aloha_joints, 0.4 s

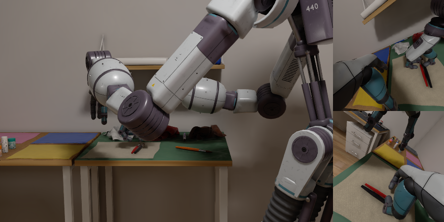R joints 43 14 -46 90 26 -65 7, 686 83 794, 1 0 -100, 78 62 0, 12, tips 24 35 133, 26 81 136, 8 54 93. L joints 37 34 -19 103 43 -74 -3, 706 246 913, 1 0 -100, -89 46 -1, 119, tips 21 13 152, 30 -130 154, 6 -130 154. Torso joints 540. Base. Camera -784 1398 1202, 69 -71 -14, -72 -70 -1
[0.640, 0.590, -0.325, 1.790, 0.753, -1.298, -0.057, 1.00, 0.021, 0.013, 0.152, 0.030, -0.130, 0.154, 0.006, -0.130, 0.154, 0.757, 0.245, -0.796, 1.573, 0.461, -1.129, 0.120, 0.10, 0.024, 0.035, 0.133, 0.026, 0.081, 0.136, 0.008, 0.054, 0.093, 0.540, 0.000, 0.000, 0.000]

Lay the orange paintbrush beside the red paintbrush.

[0.638, 0.590, -0.325, 1.791, 0.752, -1.298, -0.057, 1.00, 0.021, 0.013, 0.152, 0.030, -0.130, 0.154, 0.006, -0.130, 0.154, 0.775, 0.334, -0.829, 1.642, 0.653, -1.129, -0.060, 0.10, 0.024, 0.035, 0.134, 0.026, 0.081, 0.136, 0.009, 0.054, 0.093, 0.540, 0.000, 0.000, 0.000]
